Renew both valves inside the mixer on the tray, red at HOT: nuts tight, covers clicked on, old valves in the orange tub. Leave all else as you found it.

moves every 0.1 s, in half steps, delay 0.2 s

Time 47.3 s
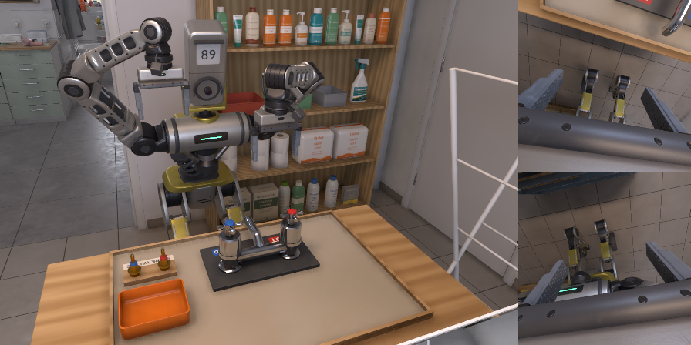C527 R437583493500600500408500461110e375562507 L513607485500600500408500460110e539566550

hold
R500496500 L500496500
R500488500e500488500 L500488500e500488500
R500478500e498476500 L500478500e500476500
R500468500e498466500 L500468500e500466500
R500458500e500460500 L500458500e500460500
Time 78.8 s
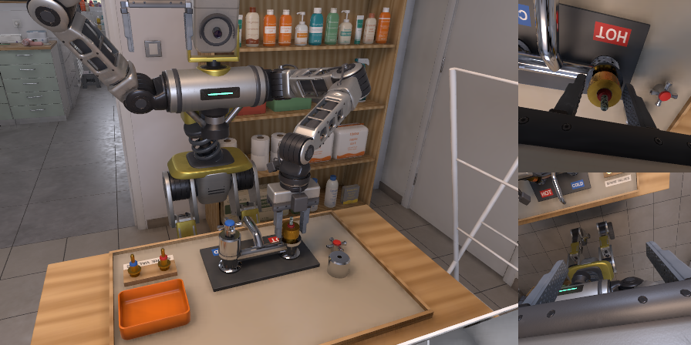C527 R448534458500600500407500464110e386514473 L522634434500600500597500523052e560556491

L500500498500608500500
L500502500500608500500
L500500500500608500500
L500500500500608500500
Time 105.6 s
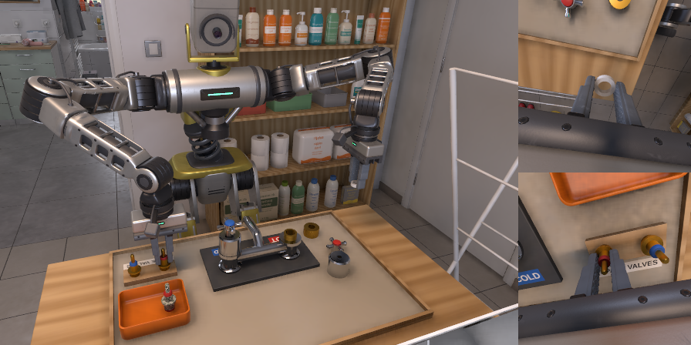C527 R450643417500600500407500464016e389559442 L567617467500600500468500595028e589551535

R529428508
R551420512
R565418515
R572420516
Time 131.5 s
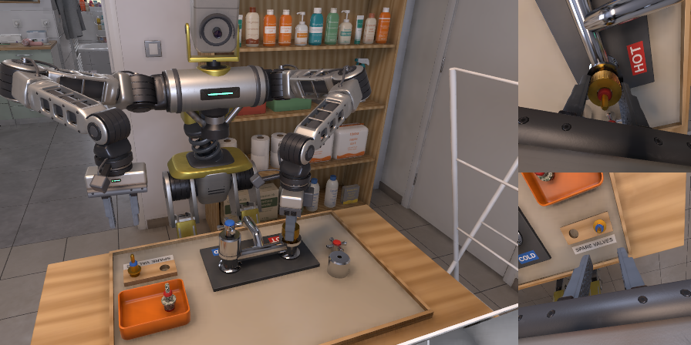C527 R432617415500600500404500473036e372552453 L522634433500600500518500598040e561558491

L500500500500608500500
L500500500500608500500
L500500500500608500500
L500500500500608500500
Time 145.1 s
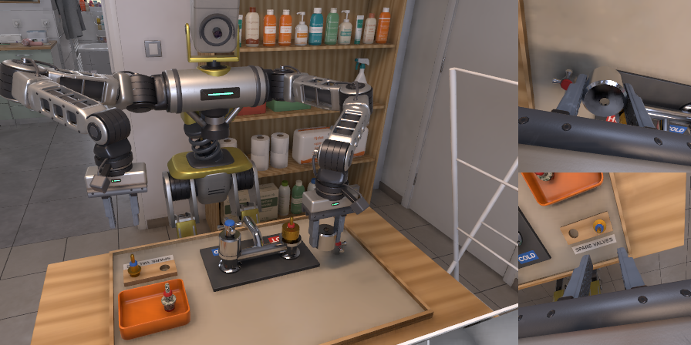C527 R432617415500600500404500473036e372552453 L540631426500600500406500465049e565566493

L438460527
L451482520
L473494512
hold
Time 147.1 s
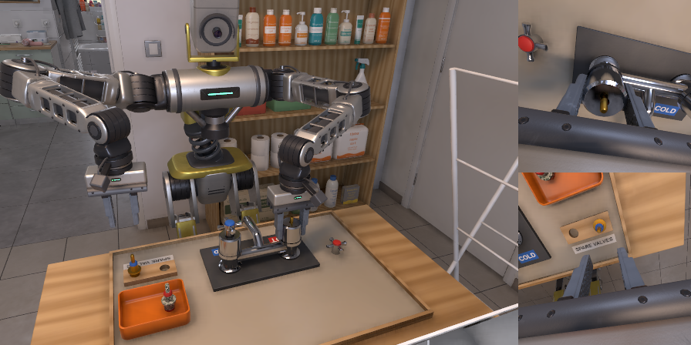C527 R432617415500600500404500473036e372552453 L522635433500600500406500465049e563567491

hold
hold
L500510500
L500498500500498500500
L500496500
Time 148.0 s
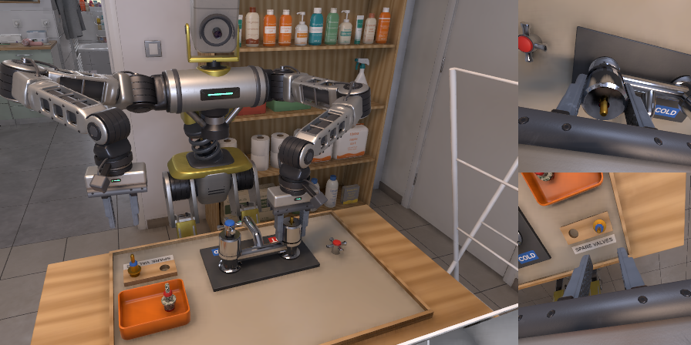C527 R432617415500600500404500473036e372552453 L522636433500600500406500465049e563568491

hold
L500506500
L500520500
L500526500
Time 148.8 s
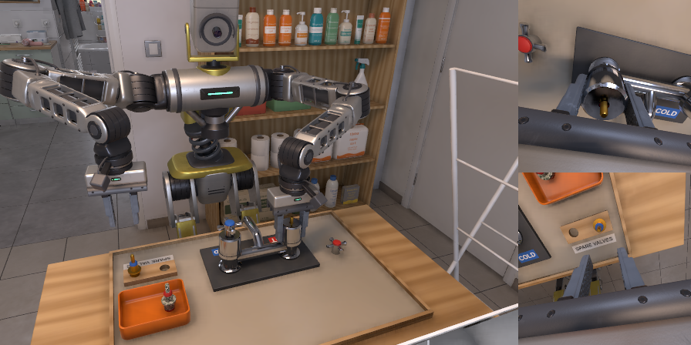C527 R431617415500600500404500473036e372552453 L522637433500600499406500465049e563568491

hold
L500526500
L500516500
L500508500
L500500500
L500498500
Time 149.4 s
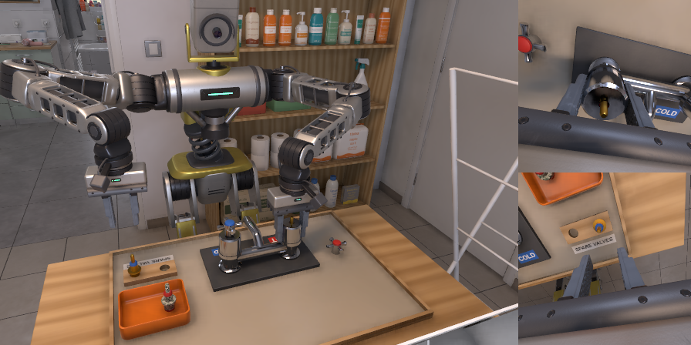C527 R431617415500600500404500473036e372552453 L522637433500600500406500465049e563568491

hold
hold
L500502500500500500519
hold
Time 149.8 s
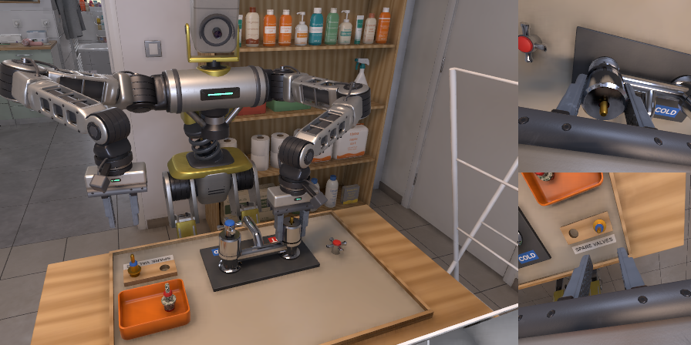C527 R432617415500600500404500473036e372552453 L522636433500600500406500465049e563568491

hold
hold
L500488500
L500468500
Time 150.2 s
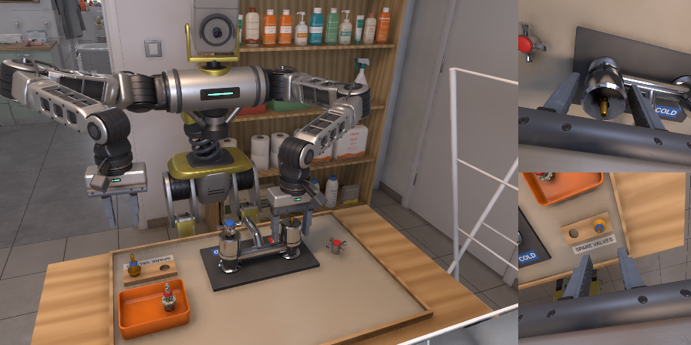C527 R432617415500600500404500473036e372552453 L522636433500600500406500465068e563568491

L504444502e502468504
L510424503e507454511
L535432507500500500503e518464519
L569466513
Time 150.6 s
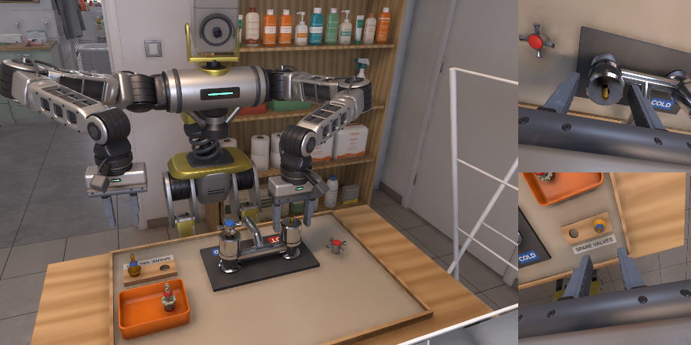C527 R432617415500600500404500473036e372552453 L523627434500600500406500465068e564564492

L589504515
L589534515
L575558514
L561574513
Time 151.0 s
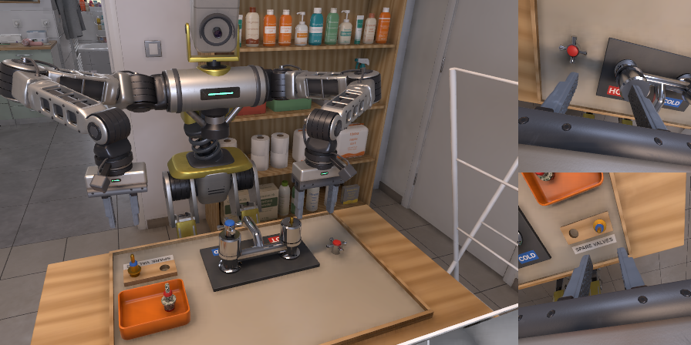C527 R432617415500600500404500473036e372552453 L538622436500600500406500465071e571560498

L547572510500500500503
L535556505
L520532502
L508514501
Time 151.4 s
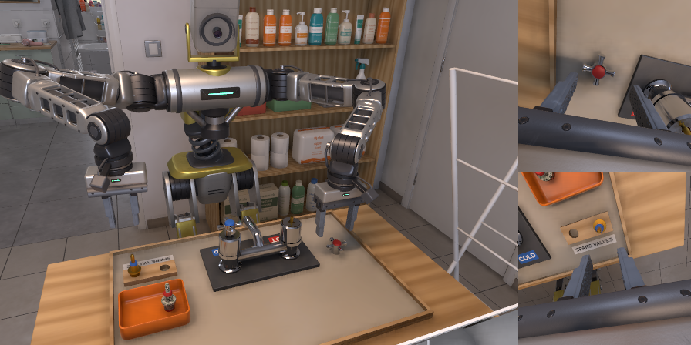C527 R432617415500600500404500473036e372552453 L550637439500600500406500465074e577568504

hold
hold
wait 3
L498522500
L498542500
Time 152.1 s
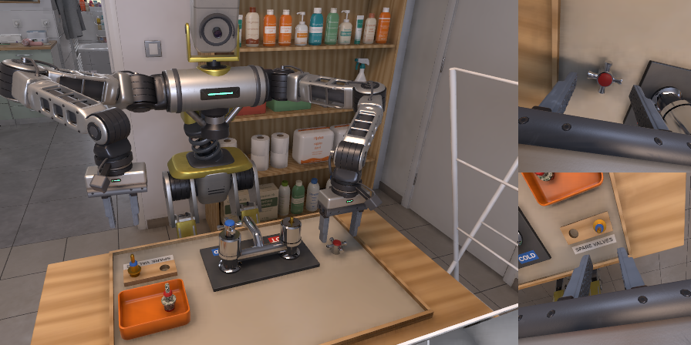C527 R432617415500600500404500473036e372552453 L552640439500600500406500465074e578570505

L500546500
L502538500
L500522500
hold
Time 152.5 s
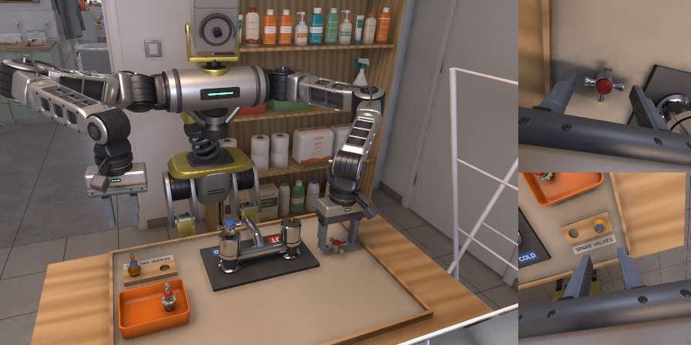C527 R432617415500600500404500473036e372552453 L552647439500600500406500465074e577573504

L500500500
L500500500500500500460
L500500500500500500460
L500500500500500500460
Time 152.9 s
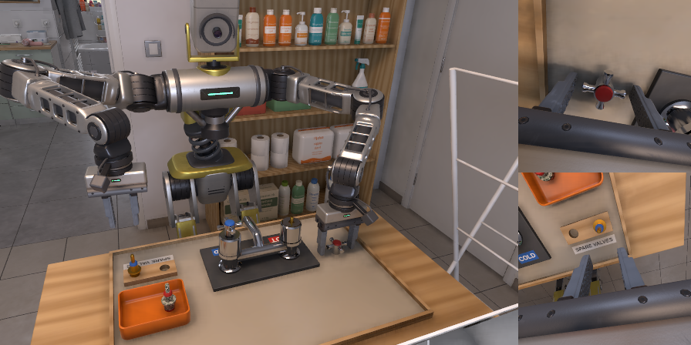C527 R432617415500600500404500473036e372552453 L552650439500600500406500465074e577575504

L500500500500500500490
L500500500500500500490
L500500500500500500490
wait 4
L490476499
L480450496
Re500500500 L467424493e491458491
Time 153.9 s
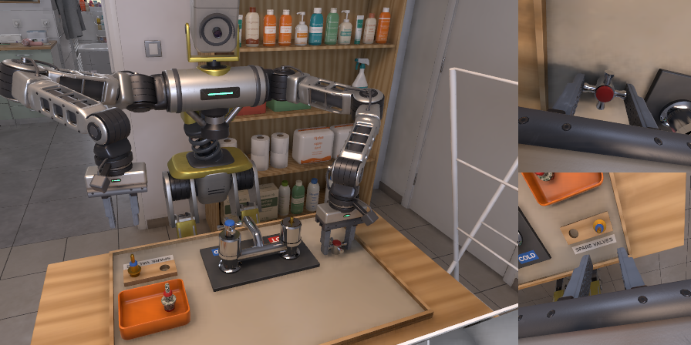C527 R432617415500600500404500473036e372552453 L552650439500600500406500465055e577575504

L459408493
L451404492
L443410490
L427430486
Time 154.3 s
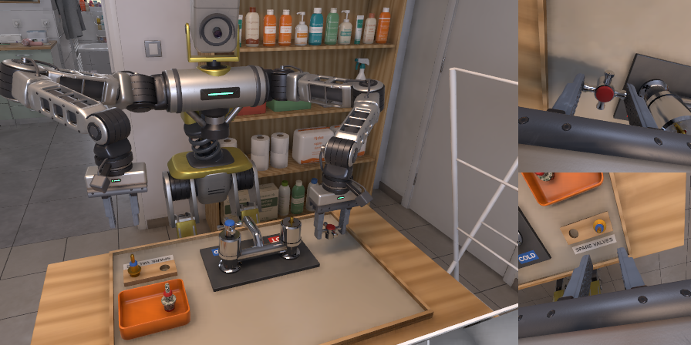C527 R432617415500600500404500473036e372552453 L545634438500600500406500465055e575567502

L414450483
L423472486
L443486488
L469494494
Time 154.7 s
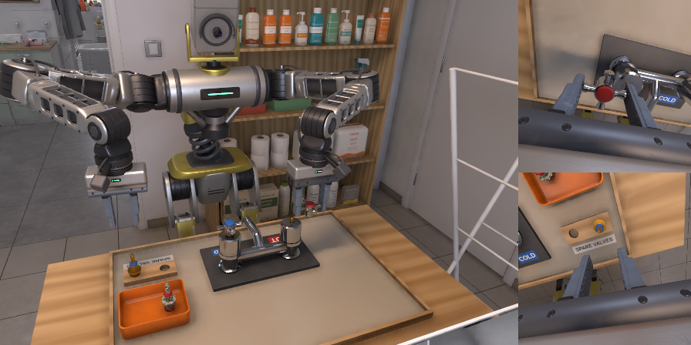C527 R432617415500600500404500473036e372552453 L530619435500600500406500465055e568560496

hold
L500500500
hold
hold
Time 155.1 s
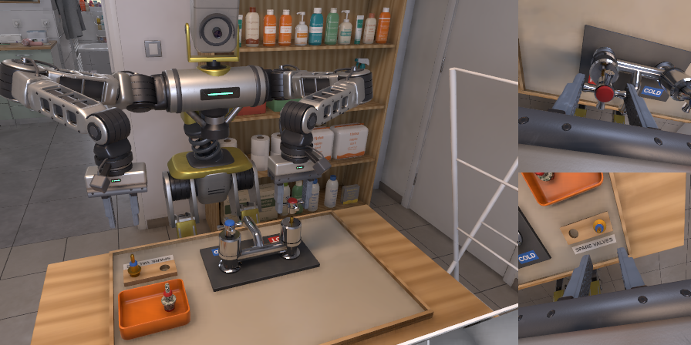C527 R432617415500600500404500473036e372552453 L522617433500600500406500465055e563559492

hold
L500510500
L502520500
L502524500
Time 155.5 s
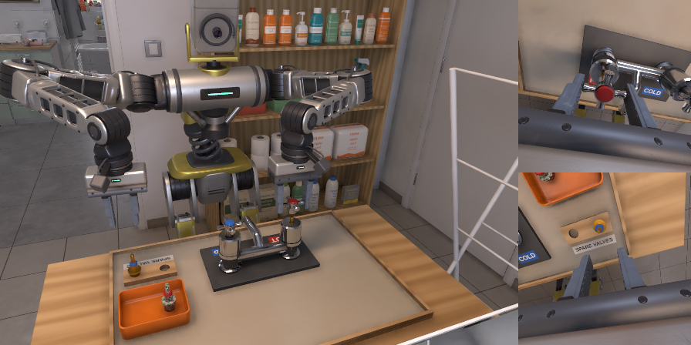C527 R432617415500600500404500473036e372552453 L522617433500600500406500465055e564559492

L500524500
L500522500
L500520500
hold
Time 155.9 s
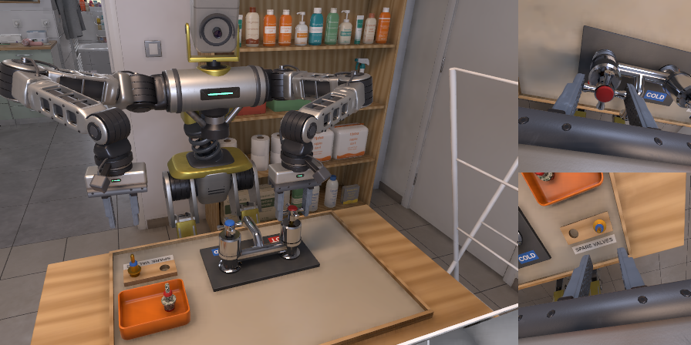C527 R432617415500600500404500473036e372552453 L522622433500600500406500465055e564561492

hold
L500502500
hold
L500502500500500500519
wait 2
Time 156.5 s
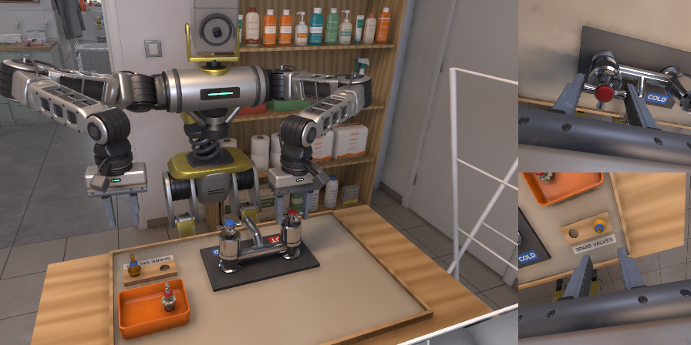C527 R432617415500600500404500473036e372552453 L522624433500600500406500465055e564562492

hold
L500500500500498500500
L500506500500482500500e496494496
L500514500500462500500
L500522500500438500500
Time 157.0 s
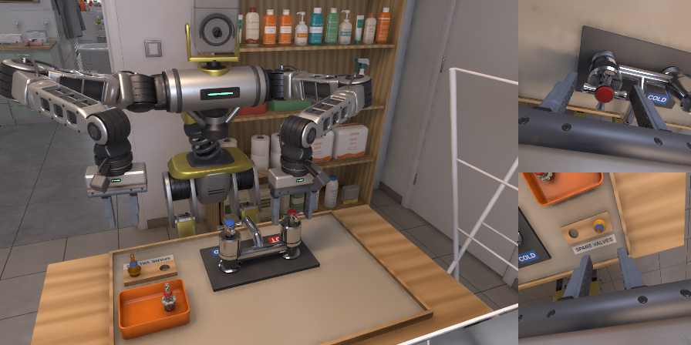C527 R432617415500600500404500473036e372552453 L522624433500600500406500465074e564563492

L498528500500422500500
L498528500500424500500
L500526500500434500500
L500526500500460500500
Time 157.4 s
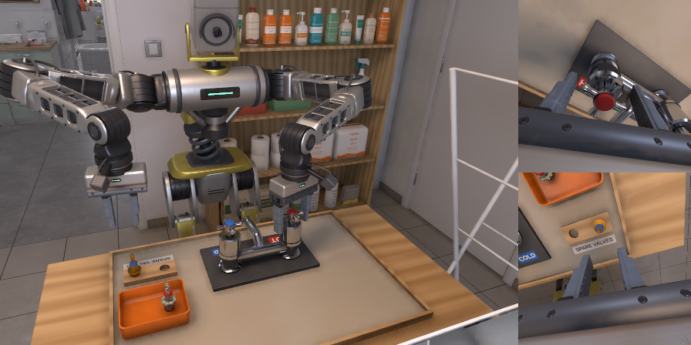C527 R432617415500600500404500473036e372552453 L522629433500600500430500429074e563563491

L500524500500486500460
L500516500500498500460
L500506500500500500460
L500500500500500500460
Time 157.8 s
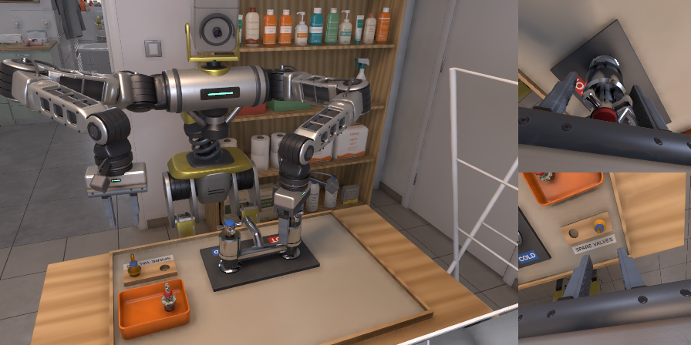C527 R432617415500600500404500473036e372552453 L522635433500600500456500410073e563566491

L500500500500500500490
L500500500500500500490
L500500500500500500490
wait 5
L500498500
hold
hold
hold
L500490500
L500484500
L500494500
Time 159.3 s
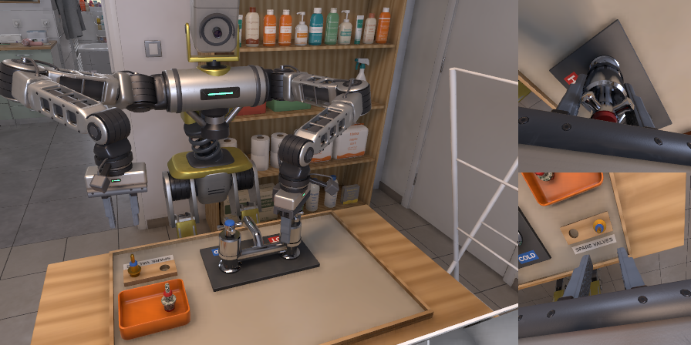C527 R432617415500600500404500473036e372552453 L522635433500600500456500410049e563566491

L500510500
L500518500
L500518500
L500520500
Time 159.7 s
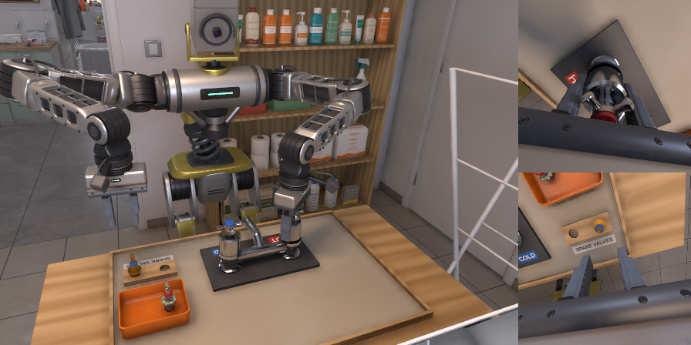C527 R432617415500600500404500473036e372552453 L522634433500600500456500410049e563566491

L500526500
L500528500
L500526500
hold
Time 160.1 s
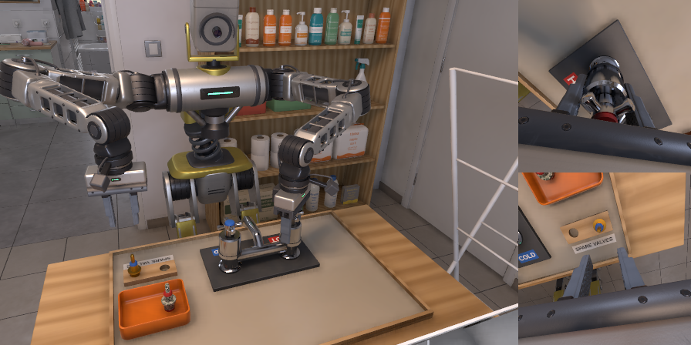C527 R432617415500600500404500473036e372551453 L522636433500600500456500410049e563566491

hold
L500518500
L500512500
L500506500
L500502500
L500500500
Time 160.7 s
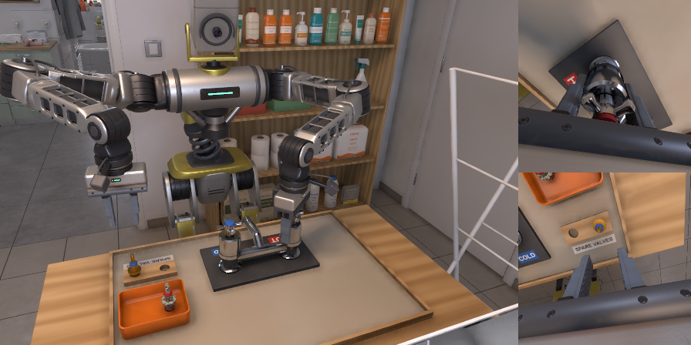C527 R432617415500600500404500473036e372552453 L522636433500600500456500410049e563566491

L500498500
hold
hold
L500496500
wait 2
L500498500500500500525
hold
L500498500
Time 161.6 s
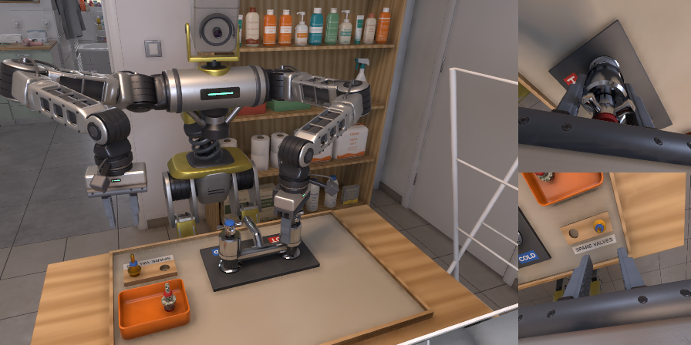C527 R432617415500600500404500473036e372552453 L522636433500600500456500410049e563566491

hold
L500488500
L500466500
L500436500
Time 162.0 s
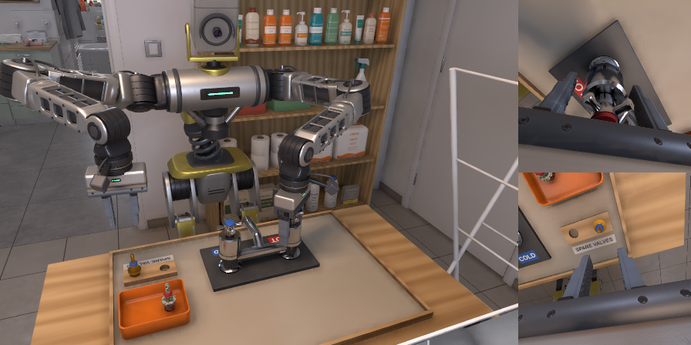C527 R432617415500600500404500473036e372551453 L522635433500600500456500410074e563566491

L500410502e498452506
L481412493502512500500e484452499
L450438482502532500500
L423468470500548500500
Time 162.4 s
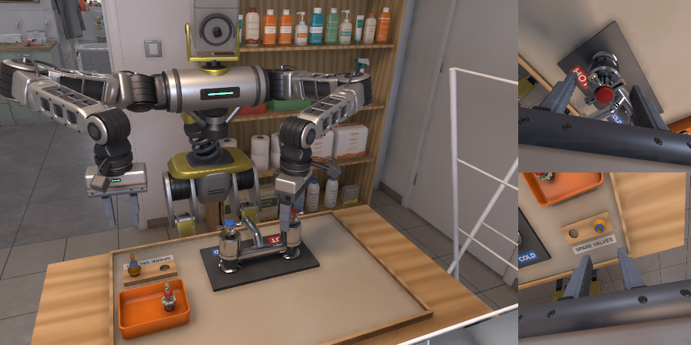C527 R432617415500600500404500473036e372552453 L522622433500600500456500410074e563559492

L407490463500558500500
L401504462500562500500
L401506462500560500500
L415504469500552500500
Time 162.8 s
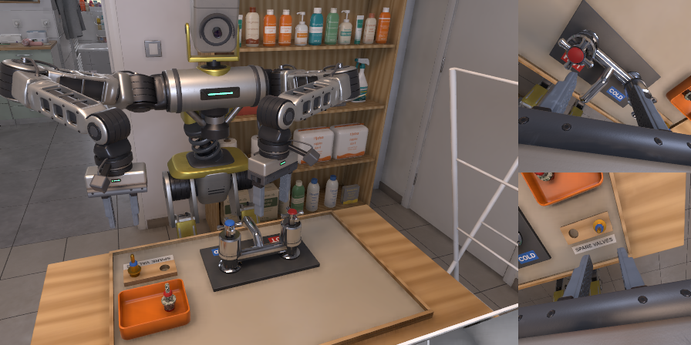C527 R432617415500600500404500473036e372552453 L507613428500600500429500429074e551556485

L438504477498540500500
L465502485498524500500
L485500493
hold
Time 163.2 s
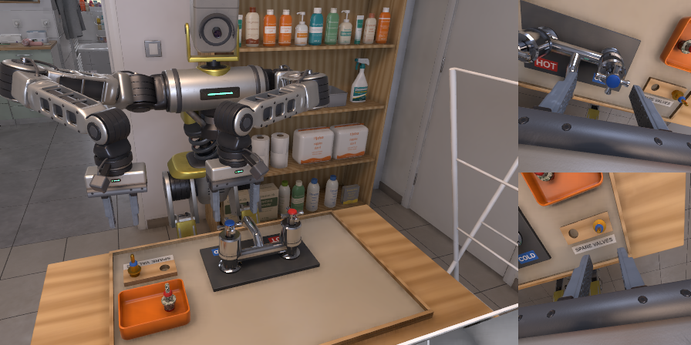C527 R431617415500600500404500473036e372552453 L489614421500600500408500461074e532559478

hold
L500522500
L500544502
L500548502
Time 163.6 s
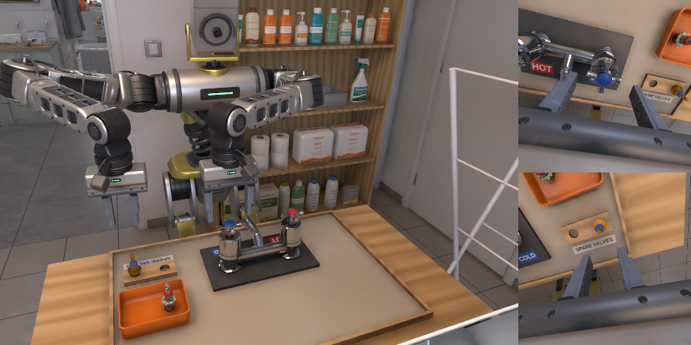C527 R432617415500600500404500473036e372552453 L487614420500600500406500465074e530560478

L500538500
L500522500
hold
hold
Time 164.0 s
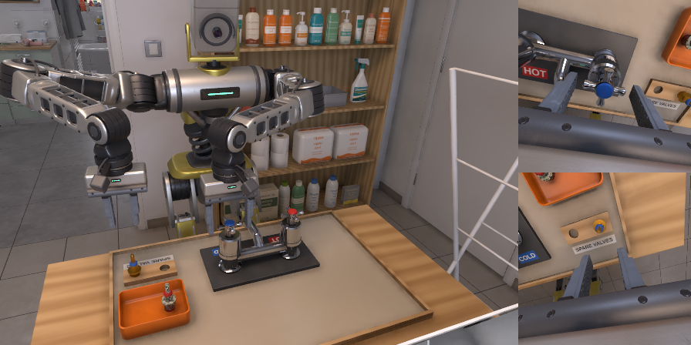C527 R432617415500600500404500473036e372552453 L487623420500600500406500465074e530564477

L500500500500502500460
L500500500500502500460
L500500500500500500460
L500500500500500500490
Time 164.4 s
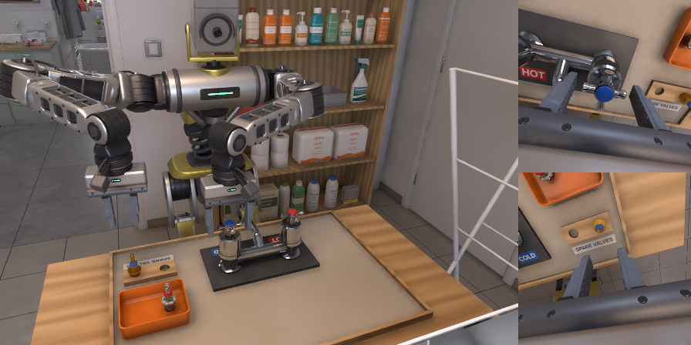C527 R432617415500600500404500473036e372552453 L487624420500600500406500465066e530565477

L500500500500500500490
L500500500500500500490
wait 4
L502478500
L508456501
L539454511
L574466522
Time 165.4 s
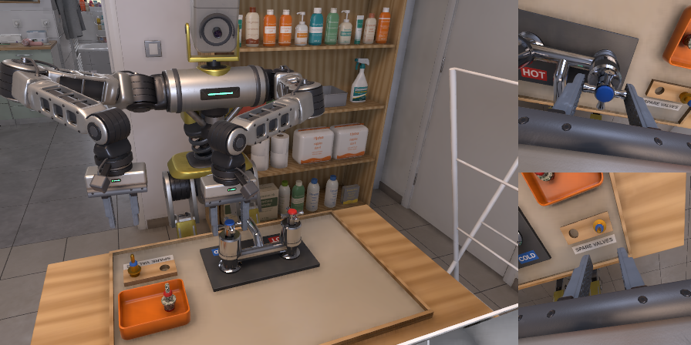C527 R432617415500600500404500473036e372552453 L487623420500600500406500466055e531564477

L594480527
L599490528
L599496528e581490540
L599496528e576490544
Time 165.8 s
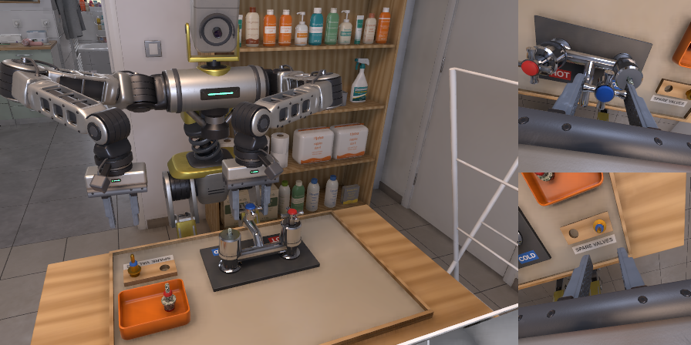C527 R432617415500600500404500473036e372552453 L501615424500600500406500466055e544559482

L599498528
L599502528
L599506528
L593516529
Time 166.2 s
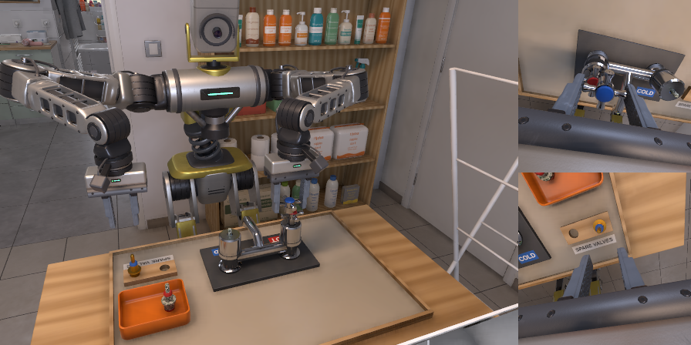C527 R432617415500600500404500473036e372552453 L523614430500600500406500466055e562558491

L574546522
L557576516
L545592512
L537594509
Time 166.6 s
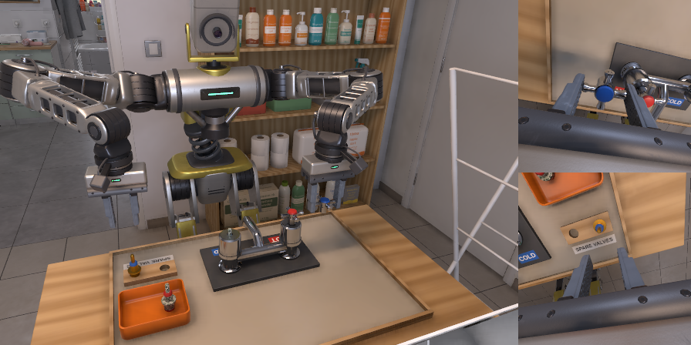C527 R432617415500600500404500473036e372552453 L542619436500600500406500466055e573561501

L529592508e509536509
L519584507
L510564503
L504540500
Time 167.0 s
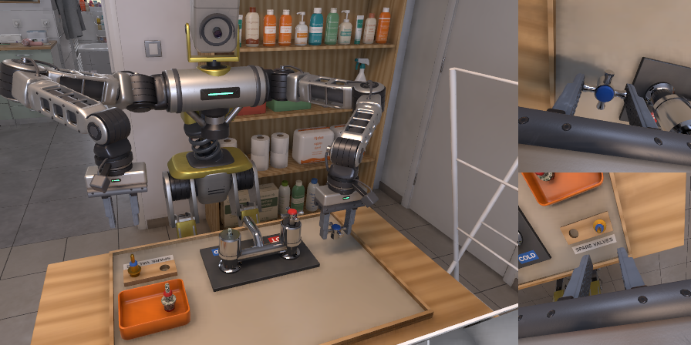C527 R432617415500600500404500473036e372552453 L551640438500600500406500466055e577570504

L500518500
hold
hold
L498502500500500502519
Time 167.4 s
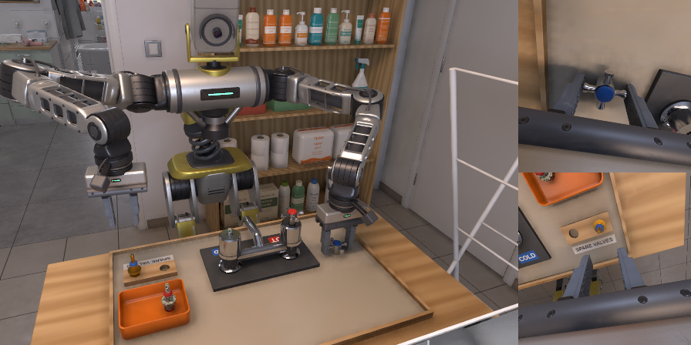C527 R432617415500600500404500473036e372552453 L552650439500600500406500466055e577575504

hold
hold
hold
L500486500
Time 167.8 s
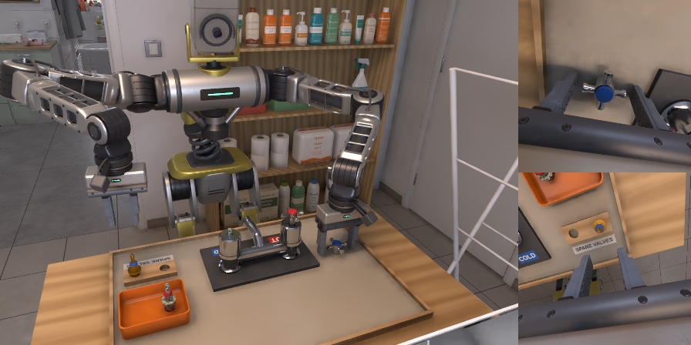C527 R432617415500600500404500473036e372552453 L552650439500600500406500466074e577575504

L500464500
L496438498
L490416497
L479402494
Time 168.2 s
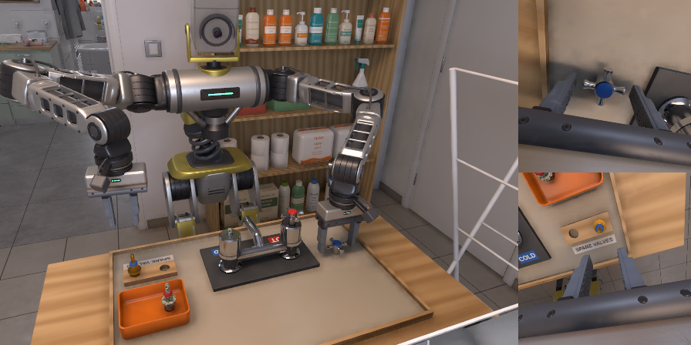C527 R432617415500600500404500473036e372552453 L552646439500600500406499466074e577573504

L469400490
L453412486
L434432481e463460465
L416456477500500500497
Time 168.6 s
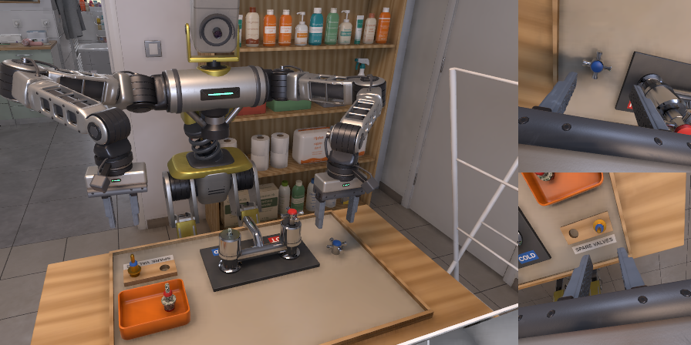C527 R432617415500600500404500473036e372552453 L547626437499600500406499466074e576565504

L404480473
L399496470
L399502470
L397502470500500500500
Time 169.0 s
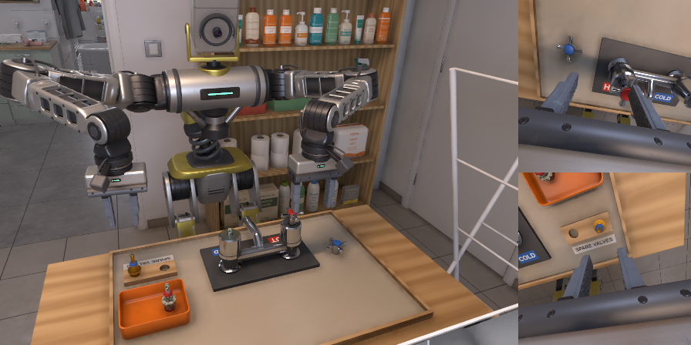C527 R432617415500600500404500473036e372552453 L530615433500600500406500466071e567559495

L397502472
L399506472500500500497
L401512472
L414514475
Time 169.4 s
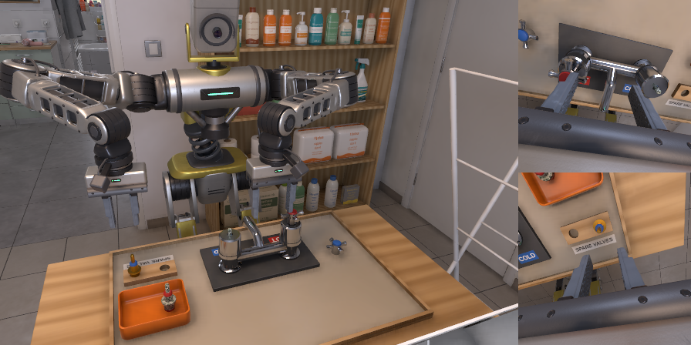C527 R432617415500600500404500473036e372552453 L507616426500600500406500466071e550559484

L434512481
L461508489
L486504495
hold
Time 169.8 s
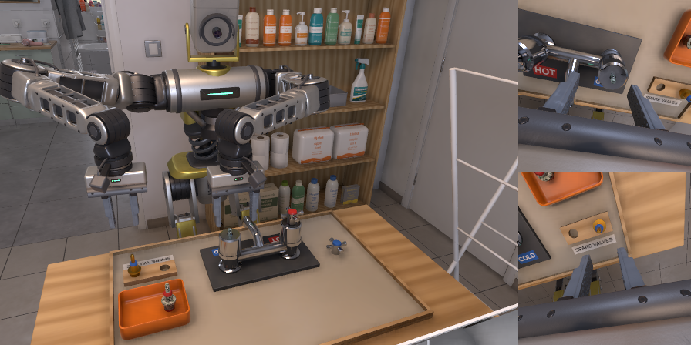C527 R431617415500600500404500473036e372552453 L490618421500600501406500466068e532562478

L500500500
hold
L500510500
L500530500
